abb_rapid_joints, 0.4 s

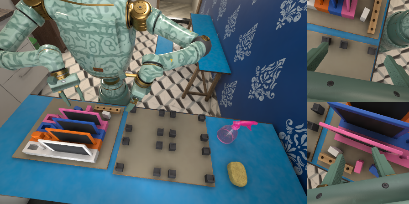R joints 66 29 -77 126 78 -101 90, 401 -17 180, 35 32 -88, 54 -84 -8, 53. L joints 65 71 -60 122 126 -93 -14, 385 246 231, 0 -41 -91, -100 -1 0, 110. Torso joints 367. Base. Camera 775 354 724, -62 -1 -79, -10 99 7
T_ROB_R: MoveAbsJ [66.0,28.7,-77.2,125.9,77.6,-101.4,89.9], vmax, fine, tool0;
T_ROB_R: g_MoveTo 53.1;
T_ROB_L: MoveAbsJ [64.9,70.6,-59.7,122.2,126.1,-92.7,-14.3], vmax, fine, tool0;
T_ROB_L: g_MoveTo 110.0;
Set_torso [367.0];
Set_base [0.0,0.0,0.0];

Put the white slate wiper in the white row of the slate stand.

T_ROB_R: MoveAbsJ [66.1,5.4,-86.8,108.5,81.1,-119.1,130.9], vmax, fine, tool0;
T_ROB_L: MoveAbsJ [64.9,70.6,-59.7,122.2,126.1,-92.7,-14.4], vmax, fine, tool0;
Set_base [0.0,0.1,0.0];
